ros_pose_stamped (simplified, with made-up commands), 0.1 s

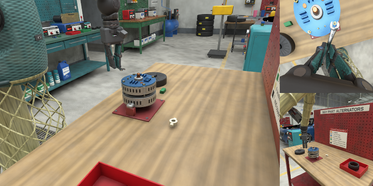R 613 -157 191, 1 0 -100, -82 -57 0, 10. Camera 802 -954 424, -10 90 -42, 100 9 -4
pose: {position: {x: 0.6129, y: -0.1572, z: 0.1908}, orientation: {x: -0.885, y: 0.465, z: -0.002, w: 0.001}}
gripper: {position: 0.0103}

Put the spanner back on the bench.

pose: {position: {x: 0.5920, y: -0.2094, z: 0.1886}, orientation: {x: -0.914, y: 0.406, z: -0.001, w: -0.003}}
gripper: {position: 0.0004}
